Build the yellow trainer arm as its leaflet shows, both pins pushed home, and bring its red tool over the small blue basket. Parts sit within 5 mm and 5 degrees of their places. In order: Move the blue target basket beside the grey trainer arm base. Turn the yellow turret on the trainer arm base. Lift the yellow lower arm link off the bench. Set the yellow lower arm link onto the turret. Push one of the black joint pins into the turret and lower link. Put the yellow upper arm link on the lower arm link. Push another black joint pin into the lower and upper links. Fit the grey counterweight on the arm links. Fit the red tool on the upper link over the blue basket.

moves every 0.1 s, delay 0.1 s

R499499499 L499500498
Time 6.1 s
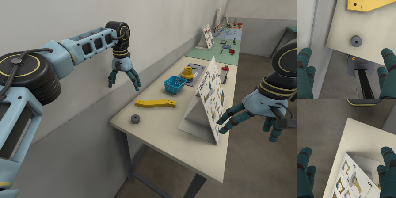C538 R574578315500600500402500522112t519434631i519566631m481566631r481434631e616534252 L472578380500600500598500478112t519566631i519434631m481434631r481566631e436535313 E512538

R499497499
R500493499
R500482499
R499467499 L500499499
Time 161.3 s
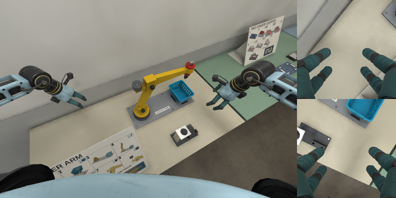C557 R581630335488597519555491583073t518455631i519545631m481545631r481455631e623566257 L410636337510598520593498462052t519534630i519466631m481466631r481534631e375559259 E503557

hold
hold
R501500500
R501500501 L501500500
hold
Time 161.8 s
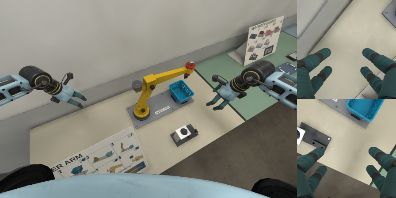C557 R581630335488597519555491583073t518455631i519545631m481545631r481455631e623566258 L410636337510598520593498462052t519534630i519466631m481466631r481534631e375559259 E503557

L501499499
hold
hold
hold
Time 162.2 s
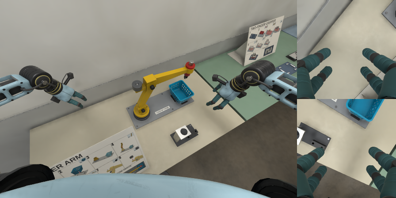C557 R581630336488597519555491583073t518455631i519545631m481545631r481455631e623566258 L410636338510598520593498462052t519534630i519466631m481466631r481534631e375559260 E503557

hold
hold
hold
hold
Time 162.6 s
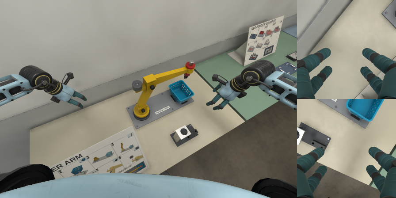C557 R581630336488597519555491583073t518455631i519545631m481545631r481455631e623566258 L410636338510598520593498462052t519534630i519466631m481466631r481534631e375559260 E503557

done
